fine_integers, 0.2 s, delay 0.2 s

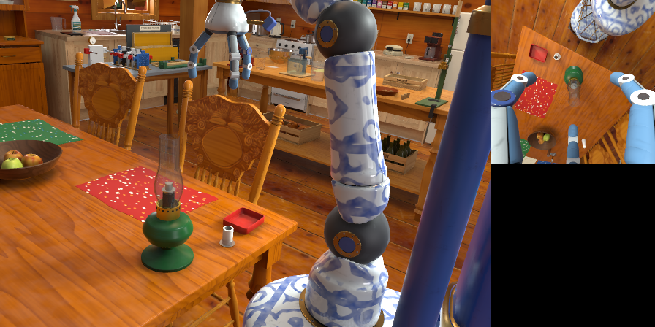R 415 -130 489, -1 0 -100, 26 97 0, 124, tips 0 -70 147, 61 35 147, -61 35 147. Base. Camera -32 684 654, 39 -84 -37, -89 -45 8
41517,-12991,48941,-4143,-31084,5,12406,0,-6994,14693,6071,3503,14708,-6069,3499,14709,0,0,0

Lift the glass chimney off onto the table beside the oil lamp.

49027,-10467,42231,-10181,-29732,-57,9782,0,-5968,14705,4653,2715,14708,-4653,2710,14709,14,-12,-3
